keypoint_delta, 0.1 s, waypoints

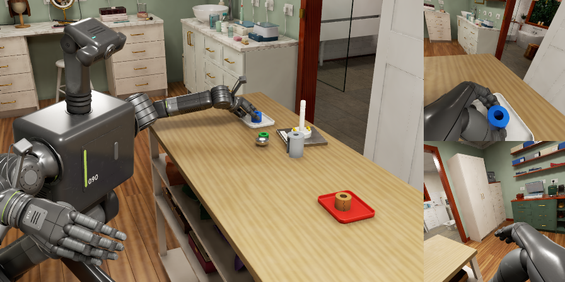R -199 472 665, 75 58 32, 55 -28 -79, 96, tips 15 -12 123, 21 106 124, 4 106 125, -13 107 122, -28 104 102. L 160 667 1722, 73 67 8, 11 0 -99, 36, tips 15 -20 124, 24 -71 126, 6 -72 125, -10 -40 64, -21 -39 58. Base. Camera 699, -1 41 91, 100 2 0

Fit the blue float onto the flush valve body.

R500500500500500500500500500 L499501500500498513503498485t501488498i499506498m500507498r500500497l501500496 B500500500
